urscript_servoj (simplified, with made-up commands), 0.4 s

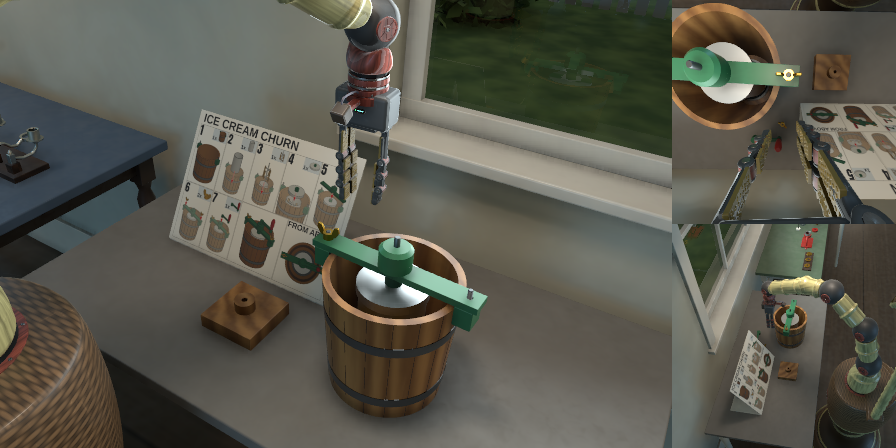R joints 31 18 29 75 0 58 -31, 579 -322 288, 0 0 -100, -1 100 0, 41. Torso joints 201. Base. Camera -210 -704 809, 73 40 -56, 49 -87 2
servoj([0.5340, 0.3072, 0.5035, 1.3103, 0.0039, 1.0204, -0.5452])
rq_move(176)
set_torso([0.201])
set_base([0.000, 0.000, 0.0000])

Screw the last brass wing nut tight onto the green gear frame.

servoj([0.5269, 0.3503, 0.5040, 1.2801, 0.0079, 1.0004, -0.8470])
set_base([0.000, 0.000, 0.0001])
